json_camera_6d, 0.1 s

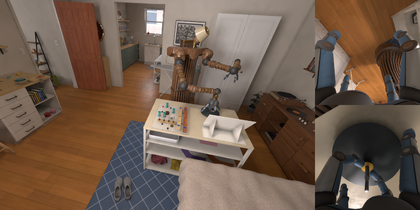R 710 71 1751, -6 84 54, 20 54 -81, 29, tips 0 -24 162, 129 0 171, 0 24 162, -128 0 172. L 1204 -424 2155, -6 85 53, 6 53 -84, 195, tips 0 110 179, 110 0 179, 0 -110 179, -110 0 179. Base. Camera 1790, 6 -85 -53
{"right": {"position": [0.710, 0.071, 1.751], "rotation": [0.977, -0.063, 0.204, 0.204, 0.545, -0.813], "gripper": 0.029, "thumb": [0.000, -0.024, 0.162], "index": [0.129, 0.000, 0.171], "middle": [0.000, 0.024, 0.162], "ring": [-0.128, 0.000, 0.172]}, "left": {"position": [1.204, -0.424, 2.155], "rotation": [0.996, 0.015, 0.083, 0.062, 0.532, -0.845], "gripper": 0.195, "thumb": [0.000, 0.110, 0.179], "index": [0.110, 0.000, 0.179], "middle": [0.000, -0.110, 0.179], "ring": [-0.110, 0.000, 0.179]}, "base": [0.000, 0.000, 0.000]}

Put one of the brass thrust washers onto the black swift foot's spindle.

{"right": {"position": [0.709, 0.075, 1.754], "rotation": [0.977, -0.062, 0.204, 0.205, 0.543, -0.814], "gripper": 0.014, "thumb": [0.000, -0.021, 0.159], "index": [0.129, 0.000, 0.171], "middle": [-0.001, 0.017, 0.158], "ring": [-0.129, 0.000, 0.171]}, "left": {"position": [1.204, -0.424, 2.155], "rotation": [0.996, 0.015, 0.083, 0.062, 0.532, -0.845], "gripper": 0.195, "thumb": [0.000, 0.110, 0.179], "index": [0.110, 0.000, 0.179], "middle": [0.000, -0.110, 0.179], "ring": [-0.110, 0.000, 0.179]}, "base": [0.000, 0.000, 0.000]}
